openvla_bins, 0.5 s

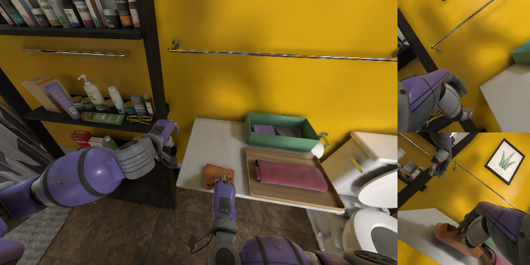R 77 191 492, 12 0 99, 11 -99 -1, 5, tips 15 36 124, 25 55 126, 7 57 126, -10 43 56. L -99 17 515, 8 29 95, -13 95 -28, 35, tips 14 -22 125, 24 -72 125, 6 -72 125, -10 -40 66. Base. Head 9 45. Camera 534, 0 -71 -70

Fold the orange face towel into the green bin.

130 103 124 111 125 129 0 128 128 128 128 128 128 128 128 128 128 128 128 128 128 128 128 128 128 94 128 128 128 128 128 128 128 128 128 128 128 128 128 128 128 128 128
